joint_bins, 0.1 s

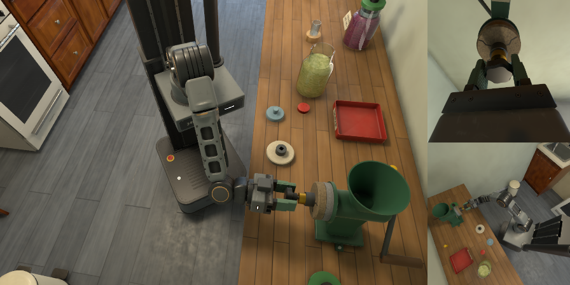R joints 9 47 92 109 75 -155, 659 74 176, 55 83 1, -81 54 -24, 46. Torso joints 511. Base. Camera 836 -195 890, -51 18 -84, 41 91 -5

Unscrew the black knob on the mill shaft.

128 129 127 128 127 170 165 128 128 128 128
